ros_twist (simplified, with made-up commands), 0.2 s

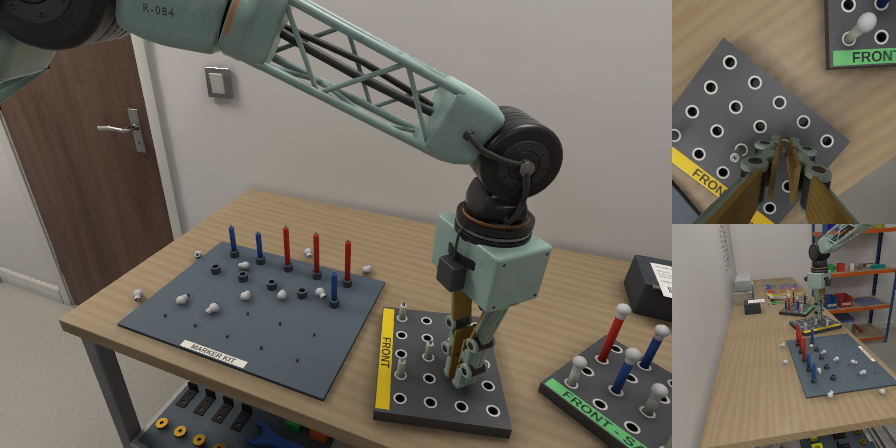R 968 -345 55, 0 0 -100, 5 -100 0, 10. Base. Camera 639 -701 547, 30 82 -48, 94 -33 1

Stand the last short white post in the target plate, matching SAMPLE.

twist: {linear: {x: 0.000, y: 0.000, z: -0.003}, angular: {x: 0.00, y: 0.00, z: 0.00}}
gripper: {position: 0.028}
cmd_vel: {linear: {x: 0.000, y: 0.000}, angular: {z: 0.00}}
